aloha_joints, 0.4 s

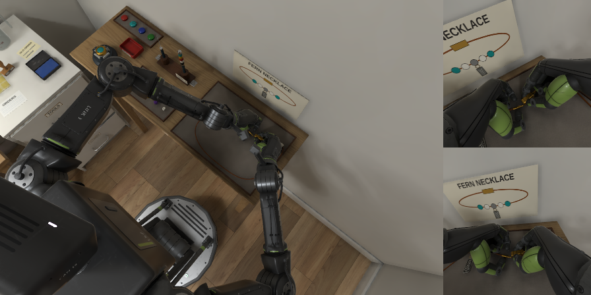R joints 38 36 -48 102 34 -47 80, 563 -73 919, 16 70 -70, 98 -22 0, 0, tips 11 44 121, 16 62 127, 7 46 63, -10 43 56, -22 42 51. L joints 92 15 -115 84 55 -39 94, 567 -45 902, -5 -33 -94, -99 10 1, 10, tips 17 -29 106, 18 -65 108, 6 -44 70, -10 -41 61, -21 -39 56. Torso joints 443. Base. Camera 244 -186 1795, 23 20 -95, 65 -76 -1
[1.598, 0.265, -2.003, 1.466, 0.962, -0.676, 1.632, 0.11, 0.017, -0.029, 0.106, 0.018, -0.065, 0.108, 0.006, -0.044, 0.070, -0.010, -0.041, 0.061, -0.021, -0.039, 0.056, 0.669, 0.631, -0.844, 1.774, 0.594, -0.826, 1.400, 0.00, 0.011, 0.044, 0.121, 0.016, 0.062, 0.127, 0.007, 0.046, 0.063, -0.010, 0.043, 0.056, -0.022, 0.042, 0.051, 0.443, 0.000, 0.000, 0.000]

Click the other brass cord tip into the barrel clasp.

[1.656, 0.297, -2.004, 1.542, 0.986, -0.705, 1.648, 0.11, 0.017, -0.029, 0.106, 0.018, -0.065, 0.108, 0.006, -0.044, 0.075, -0.010, -0.040, 0.065, -0.021, -0.039, 0.060, 0.667, 0.628, -0.846, 1.768, 0.592, -0.823, 1.399, 0.00, 0.021, 0.079, 0.100, 0.025, 0.013, 0.097, 0.007, 0.045, 0.063, -0.010, 0.043, 0.056, -0.022, 0.042, 0.050, 0.443, 0.000, 0.000, 0.000]
